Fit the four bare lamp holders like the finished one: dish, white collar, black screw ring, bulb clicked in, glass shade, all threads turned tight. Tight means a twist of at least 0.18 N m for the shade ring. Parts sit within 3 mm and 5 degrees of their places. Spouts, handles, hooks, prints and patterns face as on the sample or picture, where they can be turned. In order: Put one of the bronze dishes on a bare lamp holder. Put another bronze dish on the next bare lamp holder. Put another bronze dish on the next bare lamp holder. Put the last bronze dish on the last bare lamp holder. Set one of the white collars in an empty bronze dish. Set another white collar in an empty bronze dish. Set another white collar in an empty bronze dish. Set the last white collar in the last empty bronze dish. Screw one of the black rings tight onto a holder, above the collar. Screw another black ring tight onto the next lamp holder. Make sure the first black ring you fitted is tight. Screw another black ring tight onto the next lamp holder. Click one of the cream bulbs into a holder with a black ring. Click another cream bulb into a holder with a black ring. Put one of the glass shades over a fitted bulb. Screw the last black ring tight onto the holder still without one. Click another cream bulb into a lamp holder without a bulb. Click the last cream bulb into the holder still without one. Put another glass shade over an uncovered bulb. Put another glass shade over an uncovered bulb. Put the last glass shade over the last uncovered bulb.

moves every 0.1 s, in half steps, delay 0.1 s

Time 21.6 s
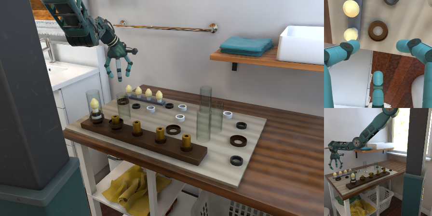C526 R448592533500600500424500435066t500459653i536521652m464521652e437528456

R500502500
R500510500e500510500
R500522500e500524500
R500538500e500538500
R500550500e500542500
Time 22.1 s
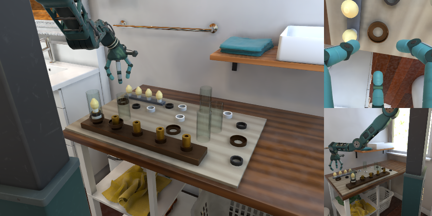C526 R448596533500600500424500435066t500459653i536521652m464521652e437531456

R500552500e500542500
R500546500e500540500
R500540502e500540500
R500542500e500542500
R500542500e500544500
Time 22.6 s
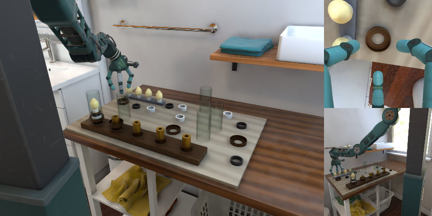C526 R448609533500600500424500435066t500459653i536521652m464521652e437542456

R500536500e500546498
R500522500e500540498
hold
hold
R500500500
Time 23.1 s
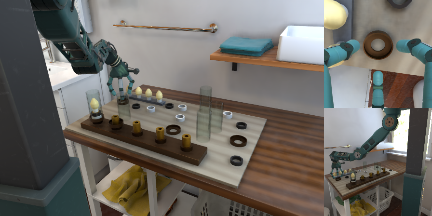C526 R448615533500600500424500435066t500459653i536521652m464521652e437552456

hold
hold
R502514500
R504528498t500502500i498499500m502499500
R504534498t500504499i496498499m504498499
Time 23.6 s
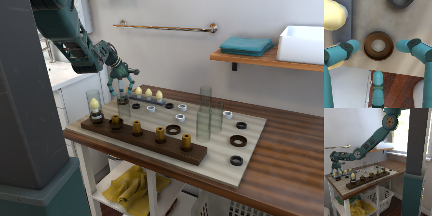C526 R448617533500600500424500435065t500459653i536521652m464521652e437551456

R502532500t500502500i499499500m501499500
R500524500t500505500i496498500m504498500
R500516500m503498501
Rt500505500i496498500
Rt500501500i500500501m500500501
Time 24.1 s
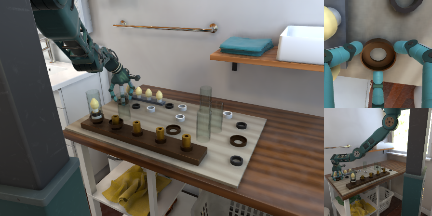C526 R448623533500600500424500435056t500464653i532518652m468518652e437549457

Rt500504499i495497499m505497499
Rt500509497i489494497m511494496
Rt500512496i486492495m515491494
R500498500m514492495
R500492500
R500482498
R500470494500502500500
R501448480500510500500
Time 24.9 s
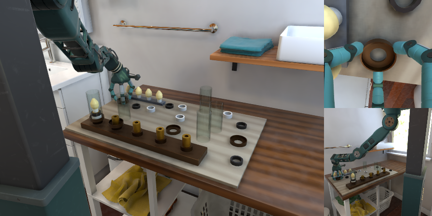C526 R448621533500600500424500435053t500466652i530517652m469518652e437550457

R502428468500516500500
R503418452500520500500
R505414444498522500500
R511418435498522500500
R514424429498520500500
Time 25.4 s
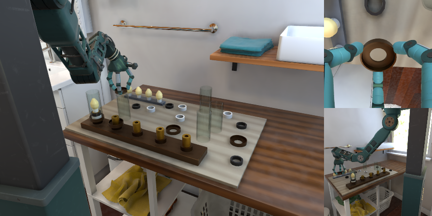C526 R449603523500600501415500447053t500466652i530517652m469518652e437558449

R524438421498514500500
R532450416498508500500
R537468410498504500500
R541482406498504500500
R541496402498504498500
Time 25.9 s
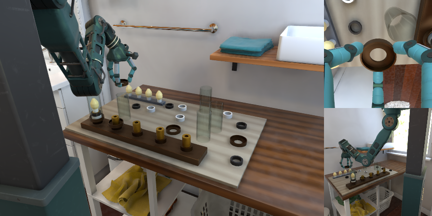C526 R455588502500600501410500456053t500466652i530517652m469518652e439566438

R539506402498506498500
R535514402498510500500
R535518402498512500500
R533522402498512500500
R531526404498512500500
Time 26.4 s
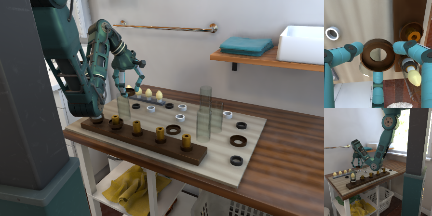C526 R465589476500600501407500463053t500466652i530517652m469518652e443575419

R531530408498514500500
R529534414498514500500
R524536429498512498500
R519536445500510498500
R510532469
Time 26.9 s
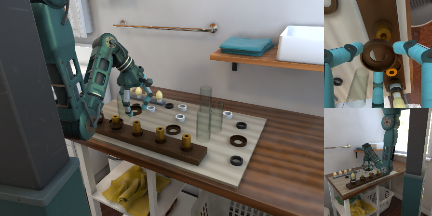C526 R473598453500600500403500474053t500466652i530517652m469518652e441579397

R503526490
R500516500
hold
hold
hold
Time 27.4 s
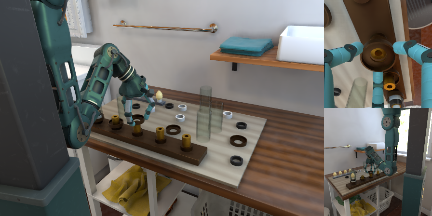C526 R475603449500600500403500476053t500466652i530517652m469518652e439580391

R500502500
R498504500
R498504500
R500506500
R500508500
R500510500
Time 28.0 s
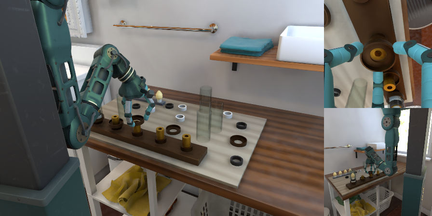C526 R474604449500600501403501476053t500466652i530517652m469518652e439580390

R500508498
hold
hold
hold
R500508500
R500518500
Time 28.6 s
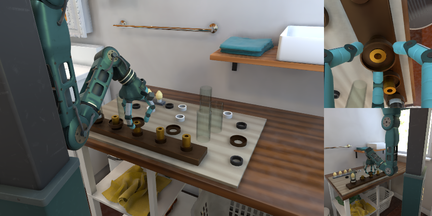C526 R474606449500600500403500476053t500466652i530517652m469518652e438579389

R500526500
R500528500
R500522500
R500514500t500508498i490495497m510494497
R500508500t500503499i497498499m503498499
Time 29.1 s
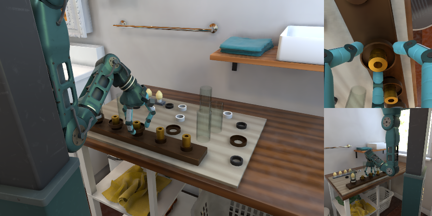C526 R474612449500600500403500476053t500466652i530517652m469518652e437579386

R500504500t500499500i501500500m499500500
Rt500499500i501501500
Rt500498500i501501500m499501500
Rt500498500i502501500m498501500
Rt500494500i505503500m495503500
Rt500494500
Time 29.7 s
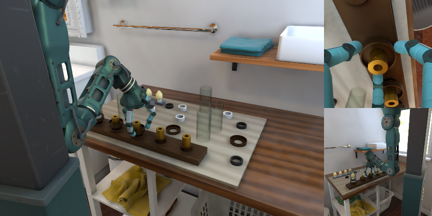C526 R474613449500600500403500476059t500462652i533519652m467519652e437579386

hold
R500498500i502501500
R500484500
R498466502498498500500
R492452508498488500500
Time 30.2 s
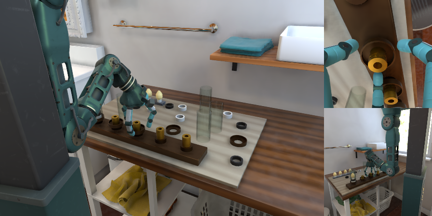C526 R474611449500600500403500476069t500457652i537521652m463521652e437579386

R485448515500476500500
R481454521500468500500
R481464527500466500500
R484472531500464502500
R488478533500464502500
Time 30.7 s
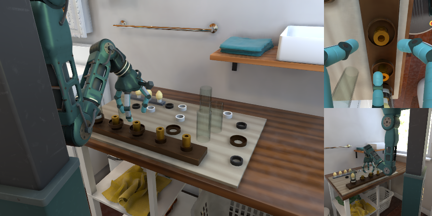C526 R470599454501600500412501453069t500457652i537521652m463521652e439580393

R490482531500468500500
R489484527500474500500
R491488523500482500500
R493492516500488500500
R494494508
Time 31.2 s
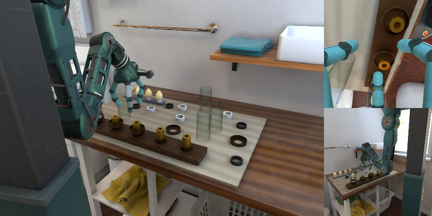C526 R468595461501600500426500433069t500457652i537521652m463521652e441579399

R498498502
hold
hold
hold
B500500496
B500500488
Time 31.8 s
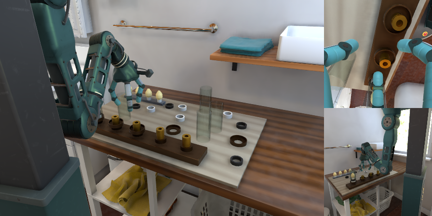C526 R467595462500600500426500432069t500457652i537521652m463521652e441579400

B500500479
R502500500 B500500471
B500500463
B500500455
B500500448
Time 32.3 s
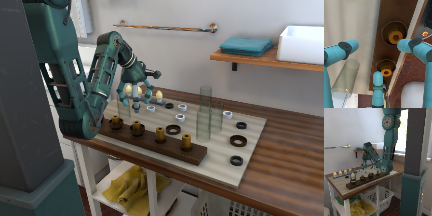C526 R476595458500600500420500440069t500457652i537521652m463521652e444579400

B500500442
B500500436
R502498499 B500500430
B500500426
B500500422
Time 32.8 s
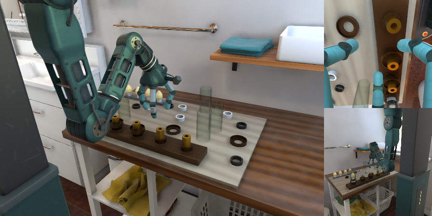C526 R495594446500600500408500460069t500457652i537521652m463521652e450579397

B500500419
B500500417
B500500416
B500500416
B500500416
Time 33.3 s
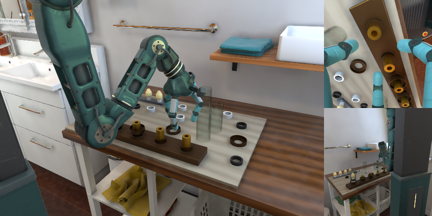C526 R514594425500600500401500489069t500457652i537521652m463521652e456579392

B500500417
B500500420
B500500423
B500500427
B500500432
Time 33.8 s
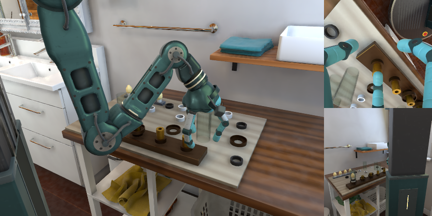C526 R526594399500600500402500519069t500457652i537521652m463521652e461579385

B500500438
B500500443
B500500450
B500500458
B500500466
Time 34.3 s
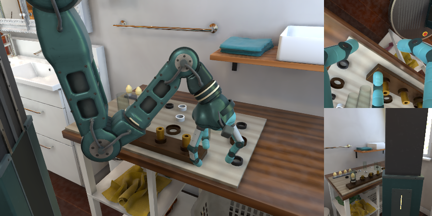C526 R529594379500600500408500540069t500457652i537521652m463521652e463579378

R499500502 B500500473
B500500482
B500500491
R499500502
B500500498
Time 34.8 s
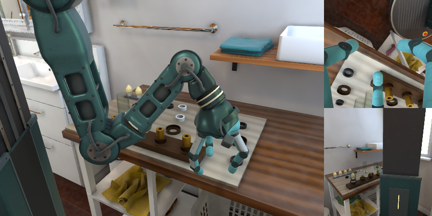C526 R530594372500600500411500546069t500457652i537521652m463521652e463579376

B500500497
B500500495
B500500494
B500500492
B500500491
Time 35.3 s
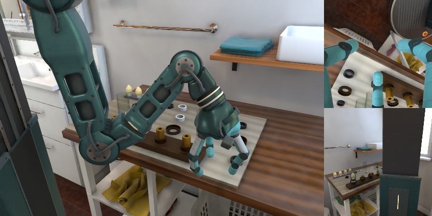C526 R530595371500600500412500548069t500457652i537521652m463521652e463579375

B500500490
B500500489
B500500487
B500500486
B500500485
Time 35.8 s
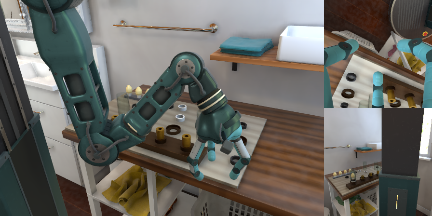C526 R529595367500600500414500551069t500457652i537521652m463521652e464579374

B500500484
B500500484
B500500483
B500500483
B500500482
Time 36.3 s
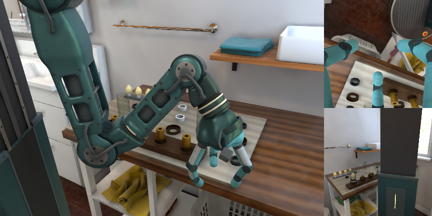C526 R529595361500600500417500556069t500457652i537521652m463521652e464579373

B500500482
B500500482
B500500482
B500500482
B500500482
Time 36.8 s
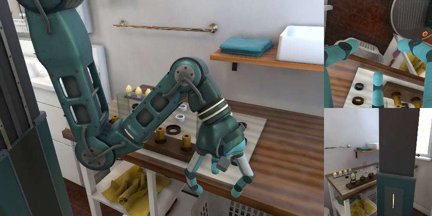C526 R528595356500600500421500561069t500457652i537521652m463521652e464579371

B500500483
B500500484
B500500485
B500500486
B500500486
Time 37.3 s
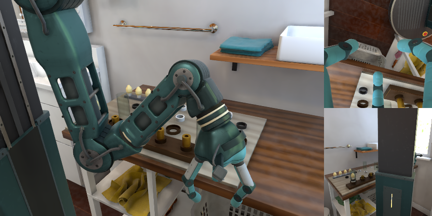C526 R527595349500600500425500566069t500457652i537521652m463521652e463579369

B500500487
B500500489
B500500490
B500500491
B500500493
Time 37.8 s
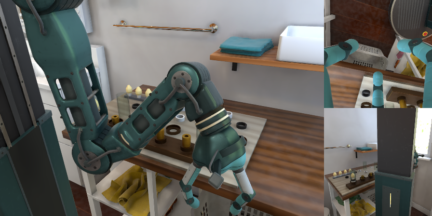C526 R526595345500600500428500570069t500457652i537521652m463521652e463579368

B500500495
B500500496
B500500497
hold
hold
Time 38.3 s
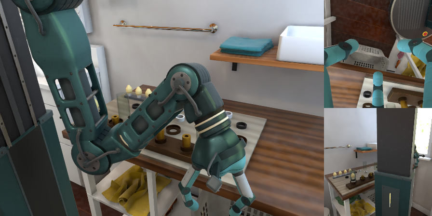C526 R525595344500600500429500571069t500457652i537521652m463521652e463579367

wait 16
E506501
E524503
E554506
E587510
E617514
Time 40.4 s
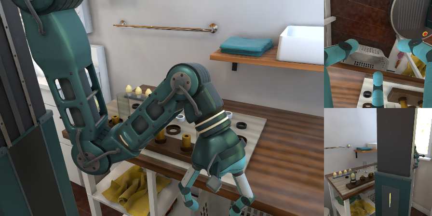C526 R525595344500600500429500571069t500457652i537521652m463521652e463579367

E638517
E649518
E648518
E636516
E613513
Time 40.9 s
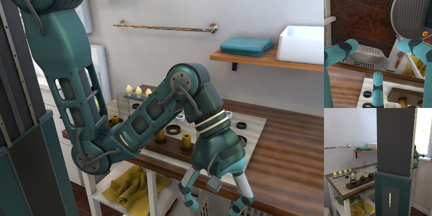C526 R525595344500600500429500571069t500457652i537521652m463521652e463579367

E582510
hold
hold
hold
hold
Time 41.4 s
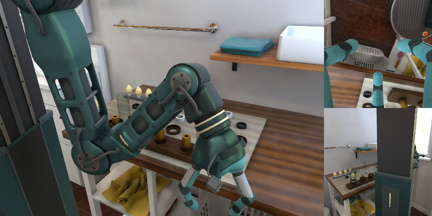C526 R525595344500600500429500571069t500457652i537521652m463521652e463579367

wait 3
B500500501
B500500506
B500500514
B500500523
B500500531
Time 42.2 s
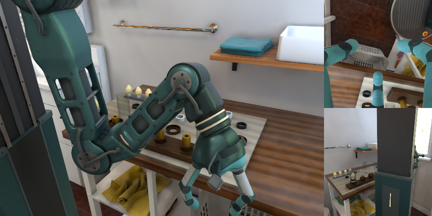C526 R526595345500600500428500570069t500457652i537521652m463521652e463579368

R501500502 B500500540
B500500548
B500500554
B500500560
B500500566
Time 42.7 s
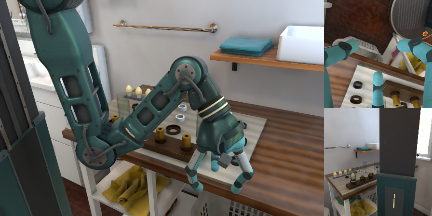C526 R528595358500600500420500559069t500457652i537521652m463521652e464579372

B500500572
R500500502 B500500576
B500500579
B500500581
B500500583
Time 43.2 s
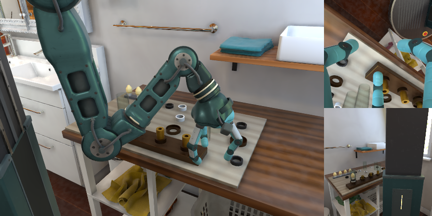C526 R529595386500600500406500534069t500457652i537521652m463521652e463579380

B500500584
B500500584
B500500583
B500500581
B500500578
